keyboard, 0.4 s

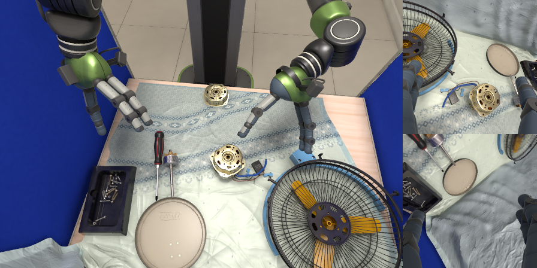R -181 390 222, 34 71 -61, 79 -57 -22, 126, tips 0 -75 146, 12 74 147, -12 74 147. L 142 458 219, -27 58 -77, -95 -27 13, 126, tips 0 75 145, 12 -74 147, -12 -74 147. Camera 641, -4 89 46, 100 4 0

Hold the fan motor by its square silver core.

R> d26 f30 w19 i9 e25 l19 L> a11 f17 w10 k4 e10 l1
